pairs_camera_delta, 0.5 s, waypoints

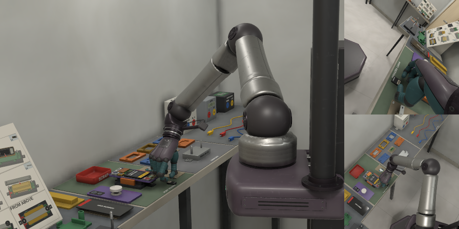R -13 212 1781, 3 98 21, -49 20 -85, 10, tips 18 29 107, 18 64 108, 7 44 72, -10 42 63, -21 38 57. Camera 638, -4 -97 -24

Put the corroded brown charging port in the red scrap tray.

position x=-5 y=-33 z=-9 rotation rx=+0.3 ry=+7.7 rz=+2.3 grip=-3 thumb thumb_x=+0 thumb_y=+2 thumb_z=-1 index index_x=+0 index_y=-2 index_z=-1 middle middle_x=-1 middle_y=+0 middle_z=+1 ring ring_x=+0 ring_y=-2 ring_z=+3 little little_x=+0 little_y=+1 little_z=+3
